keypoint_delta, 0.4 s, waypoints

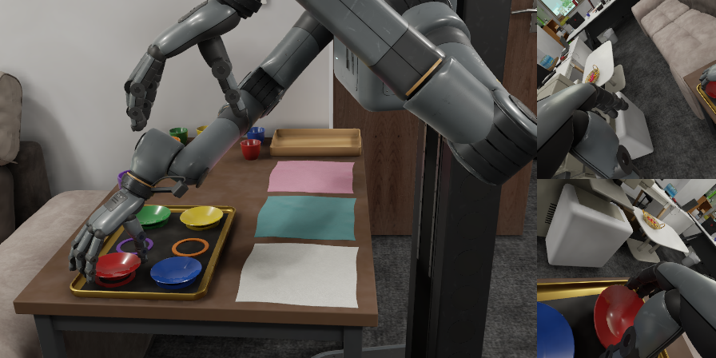R -303 552 954, -6 100 1, -80 -4 -60, 87, tips 19 -4 124, 29 101 124, 6 99 125, -19 115 118. L -103 196 701, 0 100 0, 100 0 9, 96, tips 17 13 122, 29 -106 123, 6 -107 125, -18 -107 121. Base. Camera 584, -2 38 92, 100 4 0

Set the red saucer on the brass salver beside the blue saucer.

R499509501488499491513500509t500506501i500497500m500498500r500499500 L500500500 B500500500
